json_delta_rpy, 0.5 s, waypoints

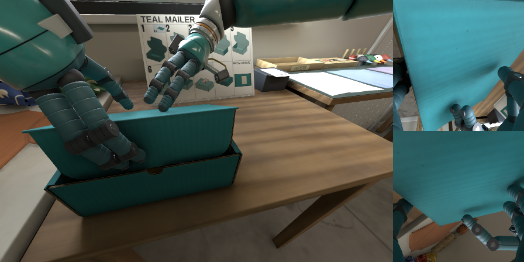R 438 -3 113, -47 61 -64, -81 0 59, 117, tips 0 -67 145, 12 67 146, -12 66 147. L 371 49 122, 20 -31 -93, 98 14 16, 100, tips 0 59 146, 12 -57 147, -12 -58 147. Base. Head -12 38. Camera 189 -18 238, 77 -16 -61, -21 -98 0

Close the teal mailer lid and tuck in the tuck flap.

{"right": {"position": {"x": -2.0, "y": 0.0, "z": -2.6}, "rotation": {"roll": 0.0, "pitch": -3.1, "yaw": 0.1}, "grip": 0.91, "thumb": {"thumb_x": 0.0, "thumb_y": 0.5, "thumb_z": 0.2}, "index": {"index_x": 0.0, "index_y": -3.4, "index_z": 0.9}, "middle": {"middle_x": 0.0, "middle_y": 0.4, "middle_z": -0.3}}, "left": {"position": {"x": -1.4, "y": 0.0, "z": -6.0}, "rotation": {"roll": 0.5, "pitch": -2.0, "yaw": 0.1}, "grip": 0.77, "thumb": {"thumb_x": 0.0, "thumb_y": 0.2, "thumb_z": -0.6}, "index": {"index_x": 0.0, "index_y": 1.4, "index_z": 0.3}, "middle": {"middle_x": 0.0, "middle_y": 2.4, "middle_z": 0.2}}}
